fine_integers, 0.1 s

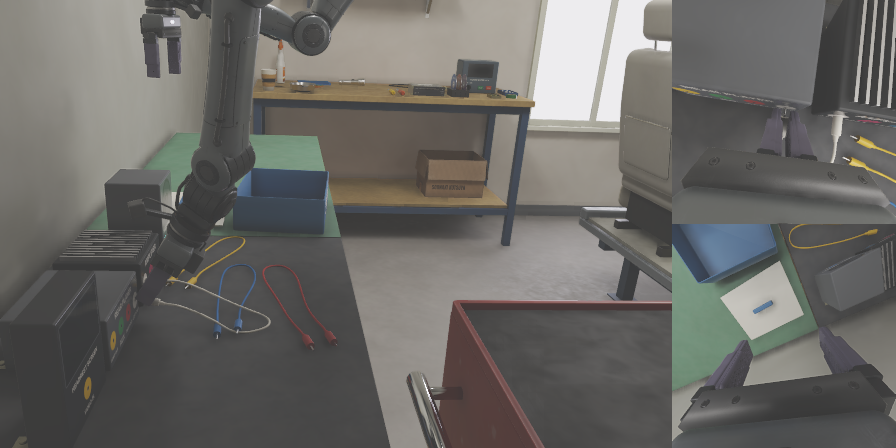R 513 2 374, 0 0 -100, 0 100 0, 94. L 324 476 53, 51 15 -85, 27 -96 0, 11. Base. Camera -150 1301 511, 17 -93 -33, -98 -20 4
51321,229,37417,-1,-31395,12,9400,32403,47617,5260,-29205,-3989,-8322,1146,0,0,0

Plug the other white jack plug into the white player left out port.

51533,310,37517,0,-31416,0,9400,32518,47640,5344,-29038,-4099,-8665,2646,0,0,0
